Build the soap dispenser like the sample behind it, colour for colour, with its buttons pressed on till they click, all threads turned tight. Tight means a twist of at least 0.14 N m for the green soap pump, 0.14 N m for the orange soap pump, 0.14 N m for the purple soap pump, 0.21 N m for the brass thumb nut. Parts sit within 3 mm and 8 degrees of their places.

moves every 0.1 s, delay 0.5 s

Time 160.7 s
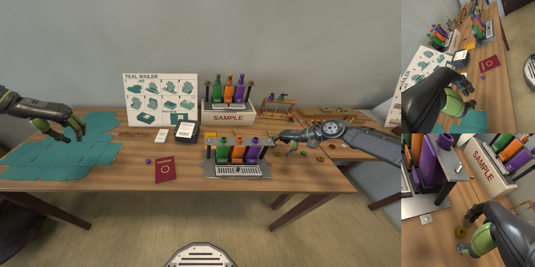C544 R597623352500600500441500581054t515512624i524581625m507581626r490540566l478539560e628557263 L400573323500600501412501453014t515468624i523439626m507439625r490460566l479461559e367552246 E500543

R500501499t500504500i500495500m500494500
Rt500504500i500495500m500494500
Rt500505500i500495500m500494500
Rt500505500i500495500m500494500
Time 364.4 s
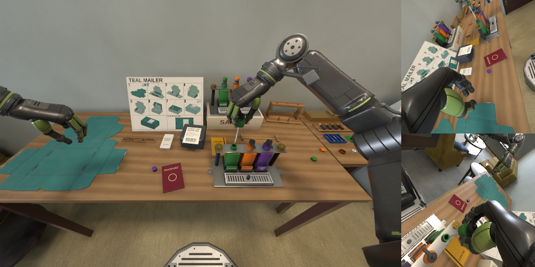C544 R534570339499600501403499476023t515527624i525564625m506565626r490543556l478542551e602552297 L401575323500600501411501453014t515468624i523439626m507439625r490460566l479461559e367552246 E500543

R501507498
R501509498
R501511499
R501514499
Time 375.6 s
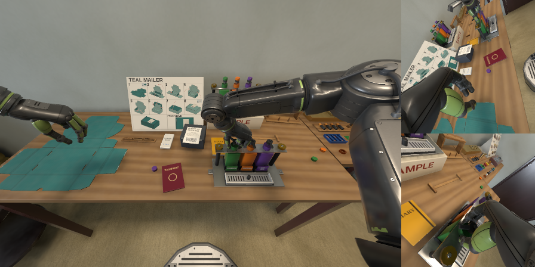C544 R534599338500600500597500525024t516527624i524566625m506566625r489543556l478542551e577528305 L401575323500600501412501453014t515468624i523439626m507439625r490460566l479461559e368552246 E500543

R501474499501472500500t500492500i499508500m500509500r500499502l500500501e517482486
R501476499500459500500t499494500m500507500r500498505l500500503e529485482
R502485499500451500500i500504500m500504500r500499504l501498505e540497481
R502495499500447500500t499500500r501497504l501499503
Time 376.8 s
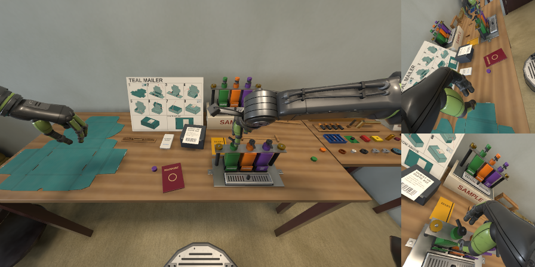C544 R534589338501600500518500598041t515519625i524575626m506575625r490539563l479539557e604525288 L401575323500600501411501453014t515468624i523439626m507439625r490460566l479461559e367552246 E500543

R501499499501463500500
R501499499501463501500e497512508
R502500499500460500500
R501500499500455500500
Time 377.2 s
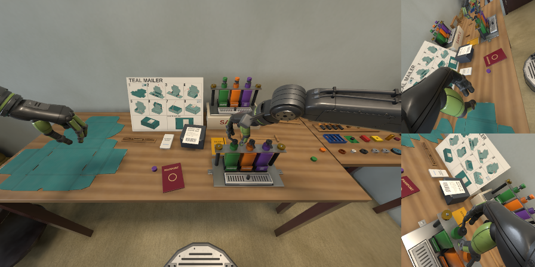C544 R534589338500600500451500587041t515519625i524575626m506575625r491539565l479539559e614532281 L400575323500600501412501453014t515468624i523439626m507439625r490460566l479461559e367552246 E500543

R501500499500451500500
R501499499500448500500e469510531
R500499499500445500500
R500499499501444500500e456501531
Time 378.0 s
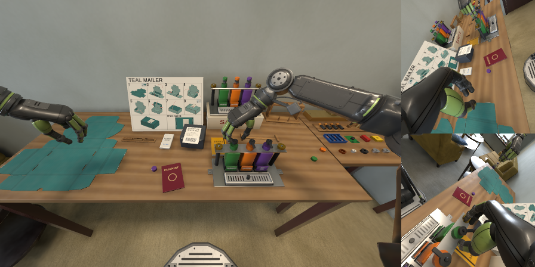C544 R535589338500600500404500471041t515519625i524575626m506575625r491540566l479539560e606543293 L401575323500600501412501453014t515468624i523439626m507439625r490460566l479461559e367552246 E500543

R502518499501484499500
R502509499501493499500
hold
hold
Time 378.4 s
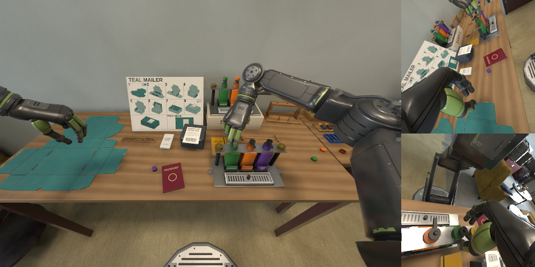C544 R534591338499600500455500411041t515519625i524575626m506575625r491540566l479539560e588546304 L401575323500600501412501453014t515468624i523439626m507439625r490460566l479461559e367552245 E500543

hold
Rt500506500i500494500m500496501
hold
R501500499t500505500i500494500m500495500
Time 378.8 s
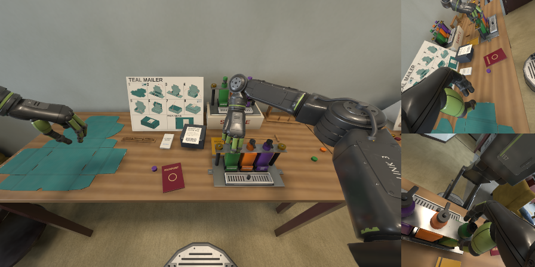C544 R534599338500600500482500402041t515519625i524575626m506575625r491540566l479539560e582548307 L401575323500600501412501453014t515468624i523439626m507439625r490460566l479461559e367552245 E500543

Rt500505500i500494500m500494500
Rt500505500i500494500m500494500
Rt500500499i500498500m500494500
R501499499t500506499i499495499m500497499
R501499499500503500500t502519495i498490497m500493497r500500498l500500498
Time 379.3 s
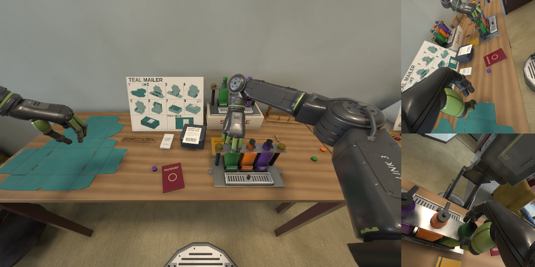C544 R534599338500600500482500402036t515522625i524572626m506573626r491540566l479539560e582548307 L401575323500600501412501453014t515468624i523439626m507439625r490460566l479461559e367552246 E500543

R501499499500521500500t502526492i498488496m500491495r500500497l501500497
R501499499500541500500t502524492
R502499499500550501500i498487496m500490496r500500497l501501497e539502482
R502499499500551501500t503524492i498486496m500488496r499500497
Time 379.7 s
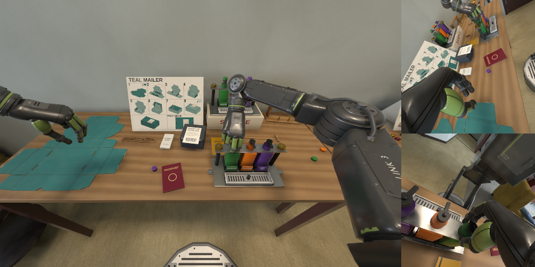C544 R534599338500600500482500402026t515525625i524567626m506567626r491540566l479539560e582548307 L401575323500600501412501453014t515468624i523439626m507439625r490460566l479461559e367552246 E500543

R501499499501551501500t504527491i498485495m499487495l500500498e540495474
R501499499501551500500t505530489i497483495m499485494r500500497l500500498
R501499498500551500500t505531488i497483494l500500498
R501499499500550501500m500485494r500501497l500501498e528487472
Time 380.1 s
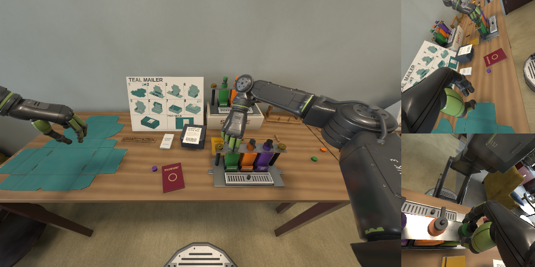C544 R535599338501600500452501412023t514527624i524566626m506566625r491540563l479539557e589549304 L401575323500600501412501453014t515468624i523439626m507439625r490460566l479461559e367552245 E500543

R501499499501545501500l500501498
R501499499501540500500e512477482
R501499499500537500500t504530489i497484495r500501499l500501499
R501499499500535501500t504522493i498488496m500489496l500501499
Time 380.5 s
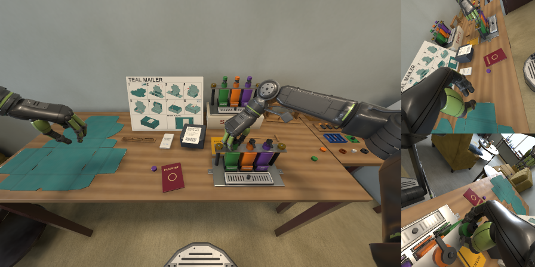C544 R534599338501600501404501470023t514528624i524565626m506566625r490540560l479540554e606547293 L401574323500600501412501453014t515468624i523439626m507439625r490460566l479461559e367552246 E500543

R501499498500534500500r500501499
R501499498500534500500r499501499e497496502
R501499499500536500500t504525492i497486496m499488495r499502499
R501499499500537500500t504528490i497484495m499486494
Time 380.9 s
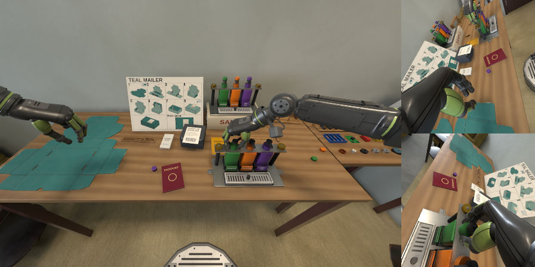C544 R534600338500600501407500537023t515528624i525565626m506566625r490541557l478541552e614541284 L401575323500600501411501453014t515468624i523439626m507439625r490460566l479461559e367552246 E500543

R501499499500541500500t504531488i496482494m499485493
R500499499500547500500t503528490i497483495m499486495e472489524
R500499499500550500500t503525491i497485495m500488495
R501499499500551500500t503528490i497484495m500486495
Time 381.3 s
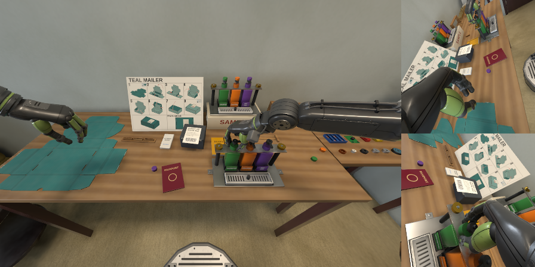C544 R534600338500600501438500578023t515528624i525565625m507566625r490542556l478542551e615535282 L401575323500600501412501453014t515468624i523439626m507439625r490460566l479461559e367552246 E500543

R501499499500552500500t504531488i497482494m500485494e455493527
R501499499500552500500
R501499499499551500500e458500520
R501499499499551500500t506528490i497484495m499486494e458489513
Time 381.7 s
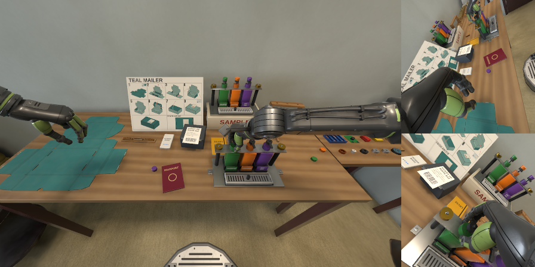C544 R534600338500600500495500600023t515528624i524566626m506566625r490543555l478542551e607533289 L401575323500600501412501453014t515468624i523439626m507439625r490460566l479461559e367552246 E500543

R501499498500539499500t508531488i496483494m499484493e466487507
R501499497500519499500t511531488m499483493
Rt513531488m499482492
Rt514531488
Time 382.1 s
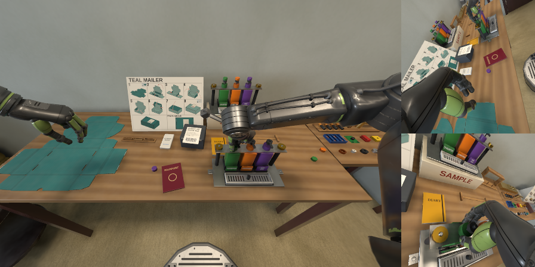C544 R534600338500600501566500575023t514528624i525565626m506566626r490543555l478542551e589530300 L401575323500600501412501453014t515468624i523439626m507439625r490460566l479461559e367552246 E500543

hold
Rt507517495i498491497m500492497
Rt499500500i500499500m500501500
Rt499498500i500502500m500503500
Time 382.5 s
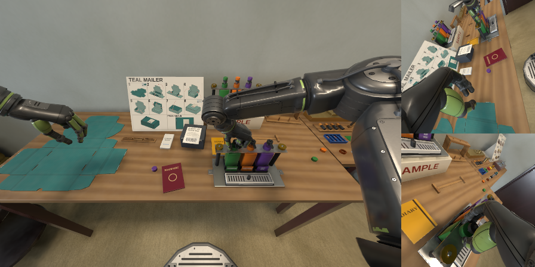C544 R534600338501600500595499530022t509528624i525564626m506567626r490543555l478542551e576527304 L401575323500600501412501453014t515468624i523439626m507439625r490460566l479461559e368552245 E500543

Rt500496500i500504500m500504500
Rt502490500i500510500m500510500r500499502l500499501
Rt504491500i498510499m500508500r501496504l501497503
Rt504495500i498505499m500504500r500499505l500499504
Rr500499503l501499503
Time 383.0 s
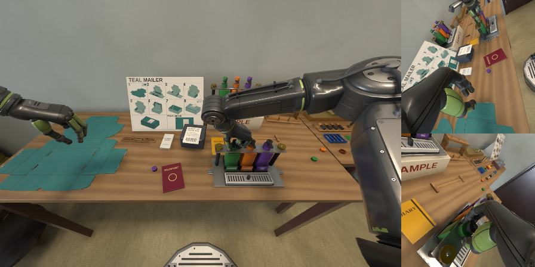C544 R534600338501600500596499530023t510528624i526565626m506566625r490543555l478542551e576527304 L401575323500600501412501453014t515468624i523439626m507439625r490460566l479461559e367552245 E500543

R502499499t502501500r500501504l500501504
Rm501500500r500500504l501499504
Rm501501500l501499504
Rr500500502
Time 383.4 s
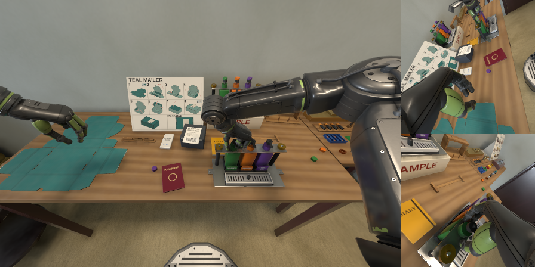C544 R534600338501600500596499529041t511519624i525575626m506575625r490541558l478540552e576527304 L401575323500600501412501453014t515468624i523439626m507439625r490460566l479461559e367552246 E500543

Rl500500501
R501494500t500499500i500501500m500503500r500499501e498493498
R501486500r500499501e495484495
R501478499e497480492
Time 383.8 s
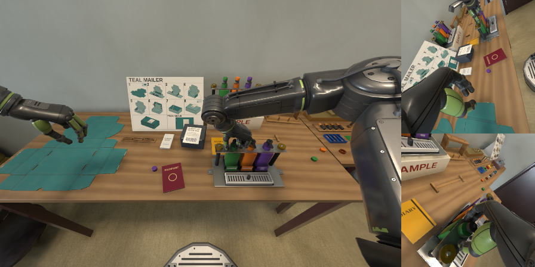C544 R534600338501600500596499529042t514518624i524576625m506575625r490541563l478540557e576527304 L401575323500600501412501453014t515468624i523439626m507439625r490460566l479461559e367552246 E500543

R501472498m499500500e500482491
R505472499500499500500e505486491
R513479500500497500500m500499500e513490491
R527486501500492500500e527494487
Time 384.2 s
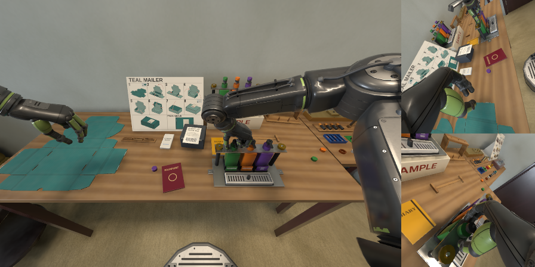C544 R534598338501600500596499529043t515518624i524576625m507577625r490541565l478539560e576526304 L401575323500600501412501453014t515468624i523439626m507439625r490460566l479461559e367552246 E500543

R543491503501487500500e543497480
R555495503501484500500e553502473
R559498503500482500500
R560500503500481500500
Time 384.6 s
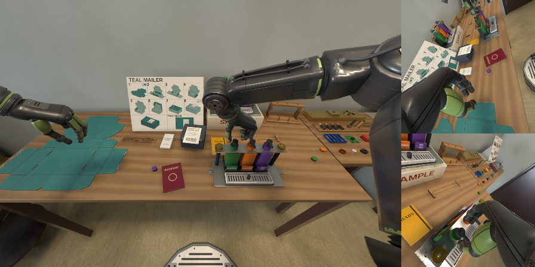C544 R536587338501600500595499531044t515517624i524577625m506577625r490540566l478539560e576518300 L401575323500600501412501453014t515468624i523439626m507439625r490460566l479461559e367552246 E500543

R560501503501481499500
R560502503501481499500
R561503504501481499500
R561504504501481499500
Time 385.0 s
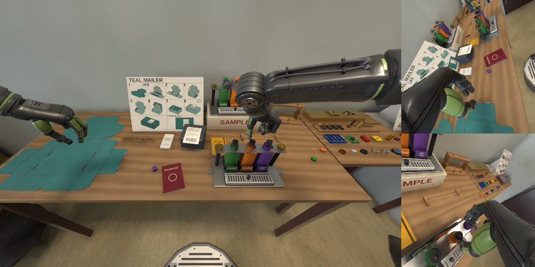C544 R552584339501600501589499546044t515517624i524577625m506577625r490540566l478539560e594517291 L401575323500600501411501453014t515468624i523439626m507439625r490460566l479461559e367552246 E500543

R561507503501481499500
R560510503501482500500
R558514503501482500500
R555520503501482499500
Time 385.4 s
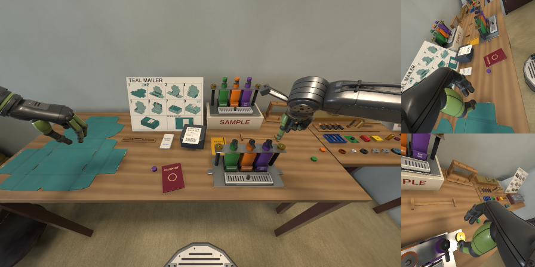C544 R581585341501600501569499572044t515517624i524577625m507577625r490540566l478539560e617526273 L400575323500600501412501453014t515468624i523439626m507439625r490460566l479461559e367552246 E500543

R553526503501483499500
R548533503500485499500
R542541503501487499500
R532546502501490499500
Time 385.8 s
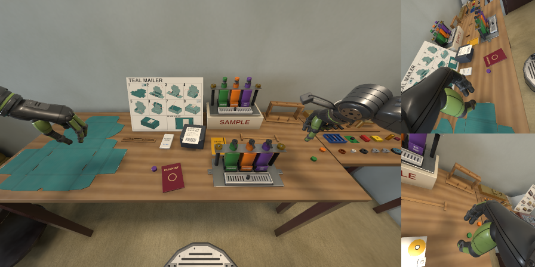C544 R607589343500600503546498589044t515517624i524577625m507577625r490540566l478539560e630542254 L400575323500600501412501453014t515468624i523439626m507439625r490460566l479461559e367552246 E500543

R521548501501493499500
R511542501500495499500
R504531500
R500519500e499506504 Le499500500
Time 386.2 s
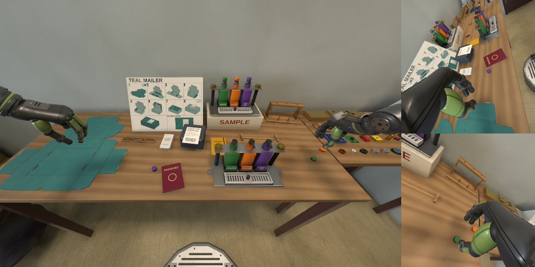C543 R629602345500600503524497597044t515517624i524577625m507577625r490540566l478539560e633550245 L400575323500600501412501453014t515468624i523439626m507439625r490460566l479461559e367552246 E500543

R499507499501500500500
hold
hold
R500499500
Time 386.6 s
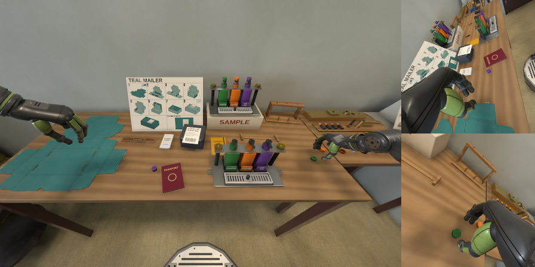C544 R638622345501600503514497599044t515517624i524577625m507577625r490540566l478539560e633552247 L400575323500600501412500453014t515468624i523439626m507439625r490460566l479461559e367552246 E500543

hold
hold
hold
hold
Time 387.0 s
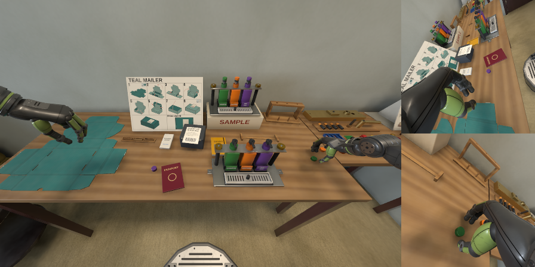C544 R638625345501600504514496599044t515517624i524577625m507577625r490540566l478539560e633554248 L400574323500600501412501453014t515468624i523439626m507439625r490460566l479461559e367552246 E500543

R498499500
hold
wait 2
R501504499t500505500i500496500m500495500
R501510499
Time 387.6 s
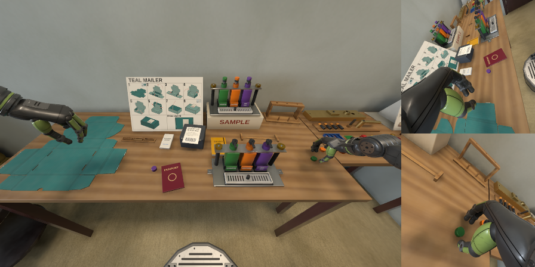C544 R638625345501600504514496599044t515517624i524577625m507577625r490540566l478539560e633554248 L400575323500600501412501453014t515468624i523439626m507439625r490460566l479461559e367552246 E500543

R501513500500501500500i500496500m500495500
R500512500t500504500i500496500m500495500
R499507500m500495500
R500502499t500503500i500496500m500495500
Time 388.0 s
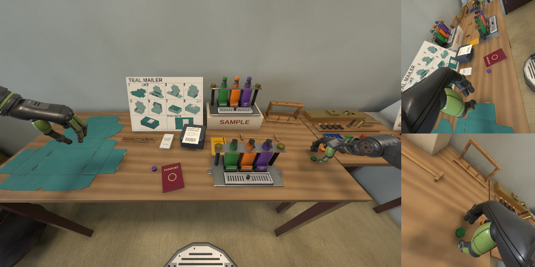C544 R638625345501600504514496599044t515517624i524577625m507577625r490540566l478539560e633554248 L400575323500600501412501453014t515468624i523439626m507439625r490460566l479461559e367552246 E500543

Rt501504500i500497500m500495500
Rt501504500i500496500m500495500
Rt501505500i500497501m500495500
Rt501505500i500496501m500495500
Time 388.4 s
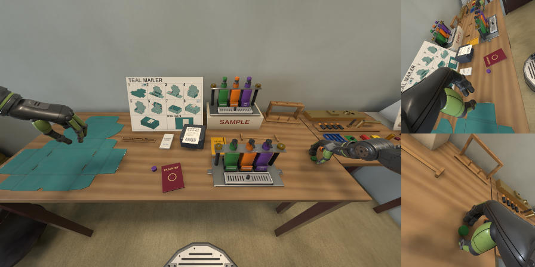C544 R638631345501600504515496599033t515523624i524572625m506570625r490540566l478539560e632554250 L400575323500600501412501453014t515468624i523439626m507439625r490460566l479461559e367552246 E500543

Rt500506500i500495500m500495500
Rt500506500i500493500m500494500
Rt500501500i500494500m500500499
Rt500504499i499498500m500498499
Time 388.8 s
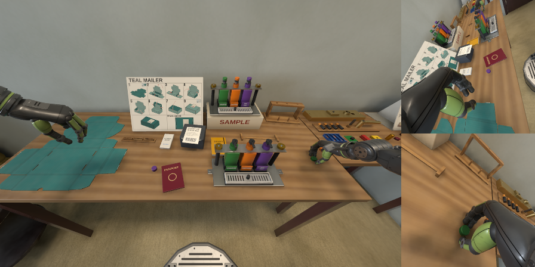C543 R638631346501600504515496599026t514524624i524567625m506564625r490540566l478539560e632555250 L401575323500600501412501453014t515468624i523439626m507439625r490460566l479461559e367552246 E500543

Rt501510498i499498499m500496498
Rt502516496i499496498m499493498r500500497l501500497
R500500499t502519495i499493497m499492497
R500491500r500500497
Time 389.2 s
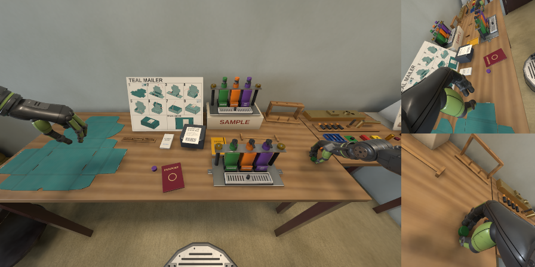C543 R638631346501600504515496599019t515527625i524561626m507559626r490540566l478539560e632555250 L401575323500600501412501453014t515468624i523439626m507439625r490460566l479461559e367552246 E500543

R500478500i498492497r500500497l501500497
R498460500i498491497m500493497
R495446499r500500497
R490439498r500500497l500500498
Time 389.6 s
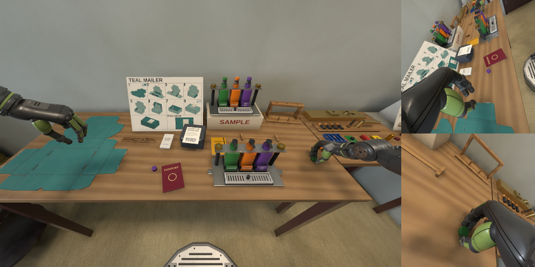C543 R638631346501600504515496599017t515527625i524560626m506558626r490540565l479539559e632555250 L401575323500600501412501453014t515468624i523439626m507439625r490460566l479461559e367552246 E500543

R484440498500501500500
R474453498500502500500
R465467497499502500500r500501498l500501499
R453479496499503500500
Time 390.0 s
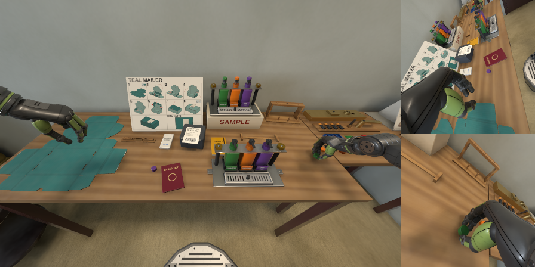C544 R638622346501600504515496599015t515529625i524561626m506557625r490540561l479539555e633554247 L400574323500600501412500453014t515468624i523439626m507439625r490460566l479461559e367552246 E500543

R443486495500504500500e497491510
R438488494500504500500t501516495r499501499l500501499
R437487494500504501500
R436489495499505501500
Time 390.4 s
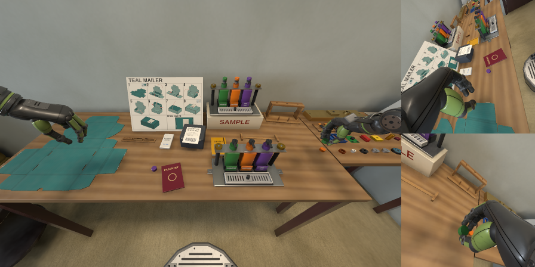C543 R632599346501600505516495599015t515529625i524561626m506557625r490540558l479539553e633552244 L400574323500600501412501453014t515468624i523439626m507439625r490460566l479461559e367552246 E500543

R437488495500505501500i498490497r500502499l500501499e487478534
R437488495500504500500
R437487494500504500500
R437489494499505501500
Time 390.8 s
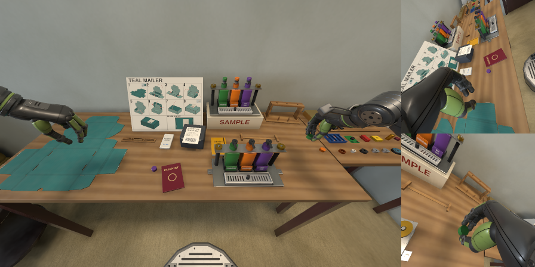C544 R607590344502600504522495598015t515529625i524561626m506557625r490541557l479540552e633549248 L400575323500600501411501453014t515468624i523439626m507439625r490460566l479461559e367552246 E500543

R438488494499505501500e464474545
R437488494500504501500e457472543
R440489495500504500500e454475539
R450497495500504500500e458483532
